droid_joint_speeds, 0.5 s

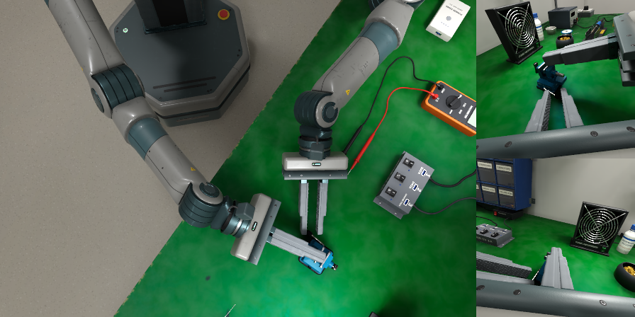R joints 70 -16 -24 40 -121 44 -41, 895 248 75, 52 81 -27, 84 -54 1, 0. L joints 81 48 -81 100 37 -52 -123, 836 258 22, 86 -14 -50, -17 -99 0, 23. Torso joints 461. Camera 863 94 896, -23 4 -97, 18 98 0

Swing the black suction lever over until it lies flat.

[0.01, -0.01, 0.01, -0.04, 0.02, -0.01, -0.03, 1.00, -0.01, -0.02, 0.00, -0.04, 0.00, 0.02, -0.01, 0.82, -0.001]
